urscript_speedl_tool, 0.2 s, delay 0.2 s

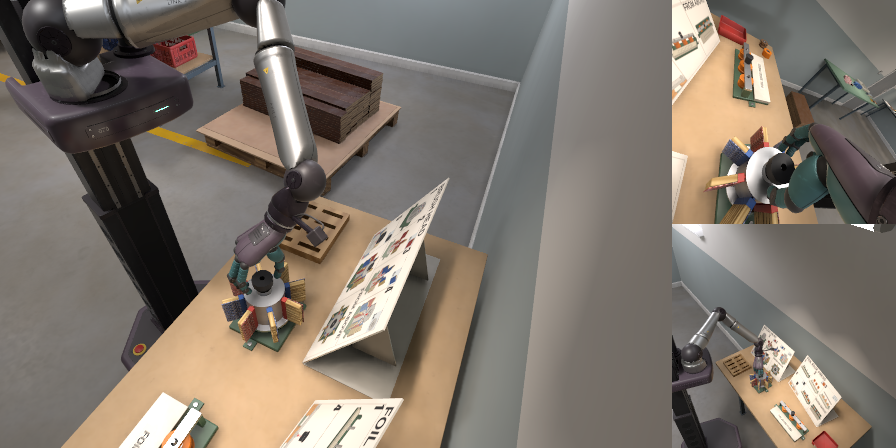R -133 627 461, 0 100 0, -87 1 -49, 51, tips 15 14 124, 24 80 125, 6 80 125, -10 40 65, -21 39 58. Base. Camera 1625, 2 71 71, 100 -3 0

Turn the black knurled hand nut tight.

speedl(in_tool([-0.002, 0.004, 0.000, 0.00, -0.02, -1.97]), a=5)
rq_move(119)
set_thumb([0.000, 0.000, 0.000])
set_index([0.000, 0.000, 0.000])
set_middle([0.000, 0.000, 0.000])
set_ring([0.000, 0.000, 0.000])
set_little([0.000, 0.000, 0.000])
set_base([0.000, 0.000, 0.00])
